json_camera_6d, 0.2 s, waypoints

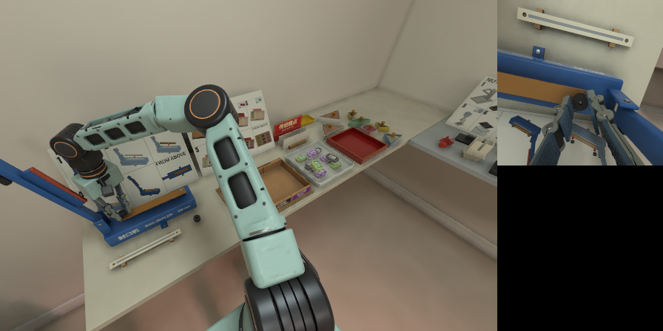R -423 151 671, -3 74 67, -49 57 -66, 23. Base. Camera 672, 0 -74 -68
{"arm": {"position": [-0.423, 0.151, 0.671], "rotation": [0.874, 0.341, -0.347, -0.486, 0.574, -0.660], "gripper": 0.023}, "base": [0.000, 0.000, 0.000]}

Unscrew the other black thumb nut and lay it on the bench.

{"arm": {"position": [-0.423, 0.150, 0.673], "rotation": [0.873, 0.344, -0.346, -0.487, 0.572, -0.660], "gripper": 0.033}, "base": [0.000, 0.000, 0.000]}
